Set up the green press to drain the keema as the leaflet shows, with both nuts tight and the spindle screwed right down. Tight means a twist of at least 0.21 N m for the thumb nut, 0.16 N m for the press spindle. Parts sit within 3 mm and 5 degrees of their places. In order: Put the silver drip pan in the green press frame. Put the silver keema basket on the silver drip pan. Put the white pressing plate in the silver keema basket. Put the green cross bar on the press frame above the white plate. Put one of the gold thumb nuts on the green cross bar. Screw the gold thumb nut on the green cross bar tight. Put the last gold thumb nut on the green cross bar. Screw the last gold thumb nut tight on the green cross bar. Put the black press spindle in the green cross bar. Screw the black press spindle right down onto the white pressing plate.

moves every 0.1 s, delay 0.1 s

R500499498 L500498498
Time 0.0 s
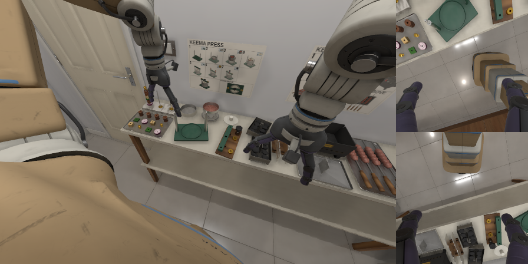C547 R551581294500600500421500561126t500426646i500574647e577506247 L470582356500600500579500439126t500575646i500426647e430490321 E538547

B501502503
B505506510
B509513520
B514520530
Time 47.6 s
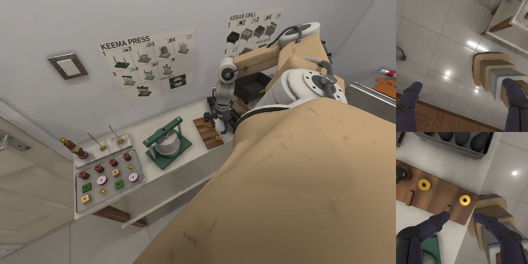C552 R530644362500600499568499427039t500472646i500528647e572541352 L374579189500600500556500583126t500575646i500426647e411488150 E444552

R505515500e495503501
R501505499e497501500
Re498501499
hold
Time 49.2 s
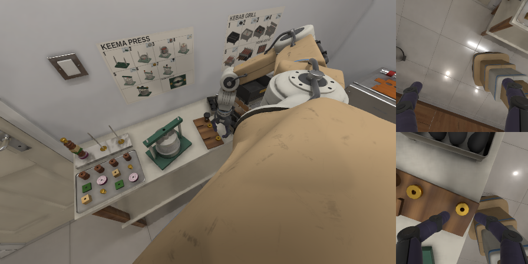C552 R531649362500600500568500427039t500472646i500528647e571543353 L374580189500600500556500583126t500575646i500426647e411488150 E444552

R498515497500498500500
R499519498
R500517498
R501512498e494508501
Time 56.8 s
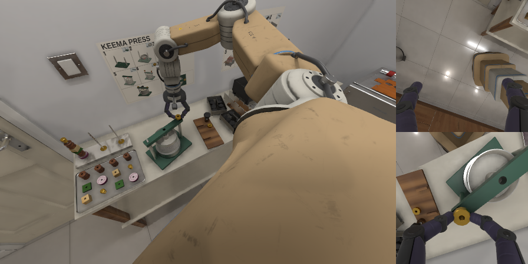C552 R479619364500600500401500514021t500480645i500518645e528529359 L375580188500600500556500583126t500575646i500426647e412488150 E444552

R501500500500557500500
R501500500500557500500
R501500500501554500500t500515494i500478491e498503500
R501500500501534500500t500505499i500492498
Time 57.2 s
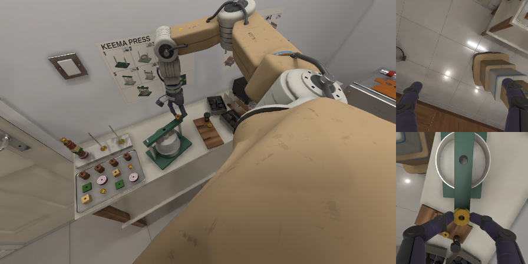C552 R479619364500600500442500582021t500480645i500518645e528530359 L375580188500600500556500583126t500575646i500426647e412488151 E444552

R501500500500513500500t500499500i500501500
Rt500497500i500503500
Ri500504500
hold
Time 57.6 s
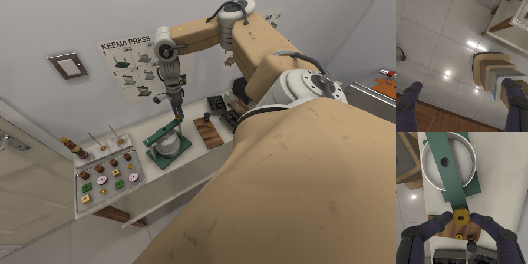C552 R479619364501600500452500588027t500476646i500521646e528530359 L375580188500600500556500583126t500575646i500426647e412488150 E444552

Rt500499500
hold
R501498499500496500500
R501498499500476500500i500502500
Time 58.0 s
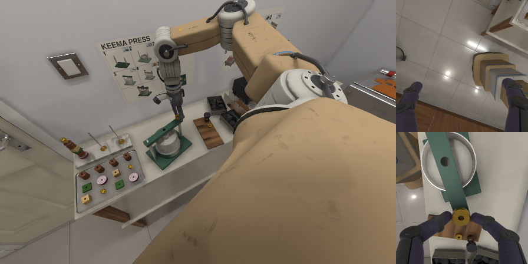C552 R479619364501600500450500587030t500475646i500522646e528530359 L375580188500600500556500583126t500575646i500426647e412488150 E444552

R501498499500455500500t500499500
R501499499500444500500i500502501
R501499499500442500500e497494499
R501498499499443500500i500501501
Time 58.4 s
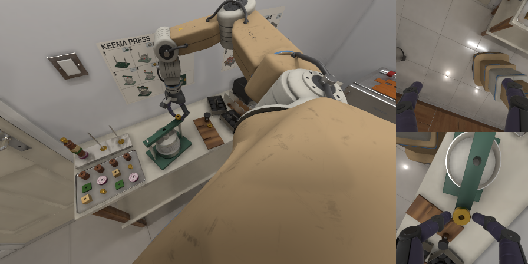C552 R479619364500600500402500521033t500475646i500525647e528529358 L375580188500600500556500583126t500575646i500426647e412488150 E444552

R501498499500442500500
R501499499500441500500e496493498
R501498499500443500500
R501498499499443500500
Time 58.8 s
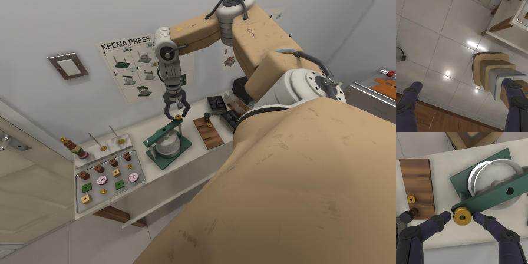C552 R479619364500600500413500450034t500475646i500525647e528526358 L375580188500600500556500583126t500575646i500426647e412488150 E444552

R501499499500442500500
R501499499500441500500
R501498499500442500500
R501498499500442500500e498501500
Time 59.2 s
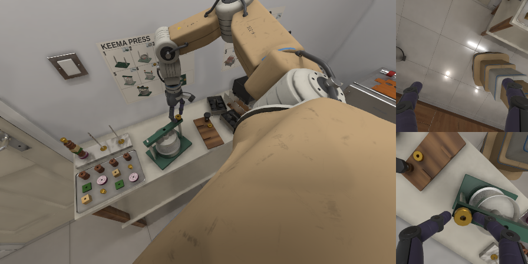C552 R479619364500600500480500402034t500475646i500525647e527524357 L375580188500600500556500583126t500575646i500426647e412488150 E444552

R501498499500441500500
R501499499500442500500
R501499499500442500500e498502500
R501499499500442500500
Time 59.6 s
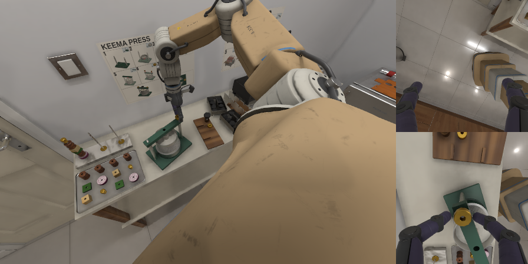C552 R479619364500600500560500420034t500475646i500525647e527524358 L375580188500600500556500583126t500575646i500426647e412488150 E444552

R501499500500442500500e498502500
R501498499500442500500
R501498499500441500500
R501498499500441500500e498502500
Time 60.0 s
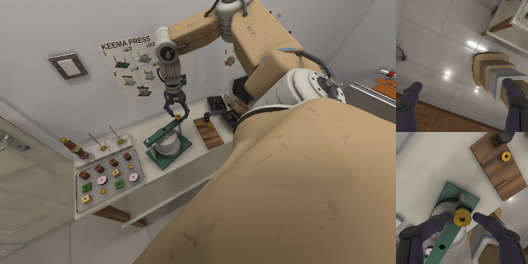C552 R479619364500600500600500493034t500475646i500525647e527524357 L375580188500600500556500583126t500575646i500426647e412488150 E444552

R501498499500442500500
R501499499499442500500
R501499499499443500500e498502500
R501498500500443500500
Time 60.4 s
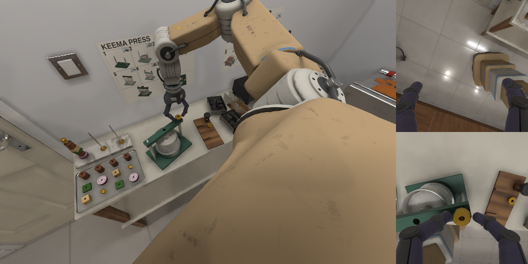C552 R479619364500600500572500570034t500475646i500525647e527524358 L375580188500600500556500583126t500575646i500426647e412488150 E444552

R501499500500446500500
R501499499500465500500
hold
R501498499500498500500
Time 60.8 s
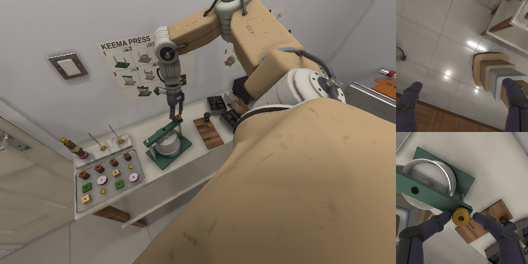C552 R479619364501600500528500596034t500475646i500525647e527524357 L375580188500600500556500583126t500575646i500426647e412488150 E444552

hold
hold
hold
hold
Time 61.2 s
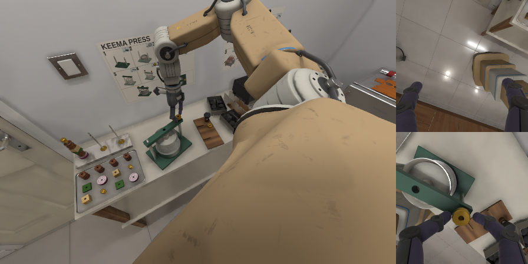C552 R479619364501600500528500596034t500475646i500525647e527523357 L375580188500600500556500583126t500575646i500426647e412488150 E444552

hold
R502499500
hold
hold
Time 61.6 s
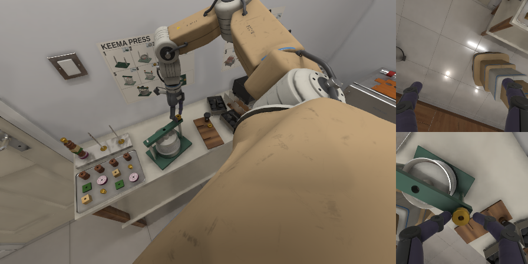C552 R479619364501600500528500596034t500475646i500525647e527524357 L375580188500600500556500583126t500575646i500426647e412488150 E444552

hold
R501498498t500501500i500496499
Rt500506499i500489497
R500498498t500504501i500495500
